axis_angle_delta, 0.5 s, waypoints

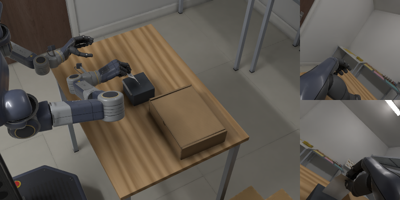R 557 25 173, 78 -1 -62, 62 -1 78, 0, tips 15 39 123, 23 51 125, 6 52 124, -10 43 56, -22 42 51. L 467 236 182, 91 -35 -21, -39 -89 -23, 70, tips 15 -4 125, 21 -89 126, 4 -89 126, -13 -89 122, -28 -91 108. Base. Camera 95 -1131 1380, 30 59 -75, 90 -44 0

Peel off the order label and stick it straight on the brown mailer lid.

right position: 10.3 -1.4 2.1; rotation: -0.01 1.00 0.07 2.7; thumb: 0.1 0.7 -0.2; index: -0.1 -0.4 -0.2; middle: 0.0 -0.2 -0.2; ring: 0.0 0.1 0.0; little: 0.0 0.0 0.0
left position: 0.0 0.0 0.0; rotation: 0.99 -0.14 -0.07 0.1; gripper: 7.0; thumb: 0.0 -0.1 0.0; index: 0.0 0.0 0.0; middle: 0.0 0.0 0.0; ring: 0.0 0.0 0.0; little: 0.0 0.0 0.0
base: 0.0 0.0 0.0
